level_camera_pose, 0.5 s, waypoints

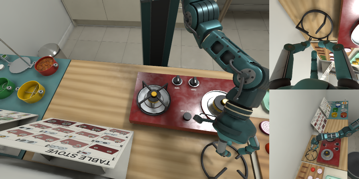R 273 512 61, 28 87 -41, 82 0 57, 28, tips 0 -22 153, 19 11 152, -19 11 152. Base. Camera 654, -7 87 49, 100 8 0
R568628265528587459582500557028t500500500i500500500m500500500 B500500500

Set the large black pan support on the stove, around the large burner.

R569642264528587459582500557028t500499500
